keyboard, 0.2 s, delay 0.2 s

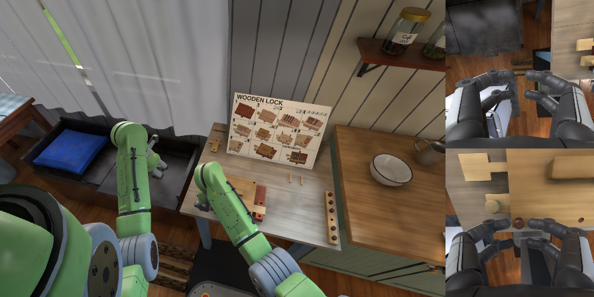R -39 787 327, 1 100 1, 97 0 -23, 24, tips 19 -21 131, 18 20 131, -18 18 130, -18 -17 129. L -267 670 424, -3 98 17, 93 9 -35, 15, tips 18 15 131, 18 -16 130, -18 -16 131, -18 16 131. Base. Camera 1651, 0 78 63, 100 0 0

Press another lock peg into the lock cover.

R> r8 x1 L> x1
